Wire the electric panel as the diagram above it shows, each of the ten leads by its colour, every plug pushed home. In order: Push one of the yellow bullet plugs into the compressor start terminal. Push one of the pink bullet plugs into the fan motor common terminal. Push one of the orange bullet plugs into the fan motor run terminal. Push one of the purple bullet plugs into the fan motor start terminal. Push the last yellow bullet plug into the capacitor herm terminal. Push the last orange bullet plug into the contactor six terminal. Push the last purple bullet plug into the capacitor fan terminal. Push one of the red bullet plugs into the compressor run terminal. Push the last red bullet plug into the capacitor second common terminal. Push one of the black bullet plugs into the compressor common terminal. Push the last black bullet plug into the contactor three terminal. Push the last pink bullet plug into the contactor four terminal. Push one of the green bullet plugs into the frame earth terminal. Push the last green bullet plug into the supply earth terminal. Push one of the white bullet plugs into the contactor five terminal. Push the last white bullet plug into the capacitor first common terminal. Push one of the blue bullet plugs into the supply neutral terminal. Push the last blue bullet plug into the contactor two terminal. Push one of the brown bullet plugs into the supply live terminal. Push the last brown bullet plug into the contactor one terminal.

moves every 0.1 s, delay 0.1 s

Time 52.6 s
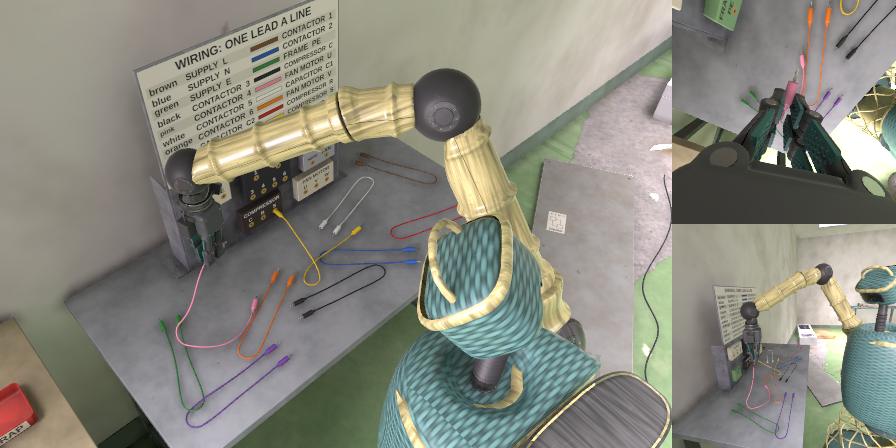C546 R433733459502600503583500445010e546639449

R497435484500491500500e511492492
R497435484500491500500e508493491
R496434484499492500500e505495491
R496434484499492499500e501496491
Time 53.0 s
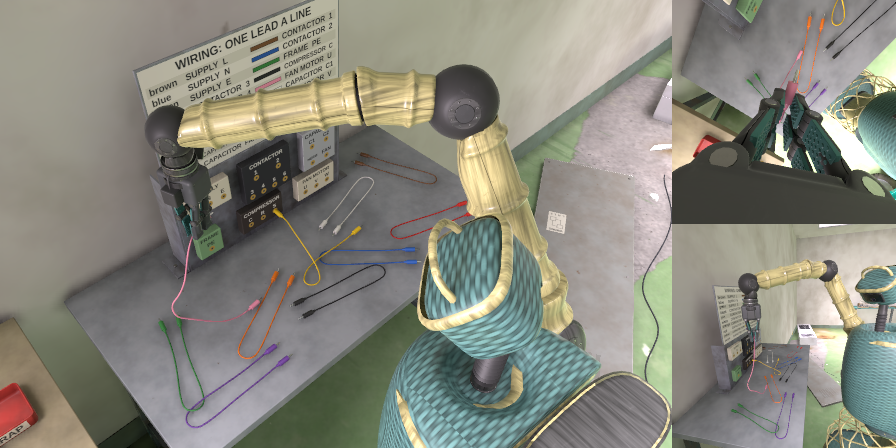C546 R431704452501600503590500456010e551635445

R497435485500491499500e498498490
R497435485500491500500e495499489
R499435486500491500500e493501489
R503434489500490500500e493501490
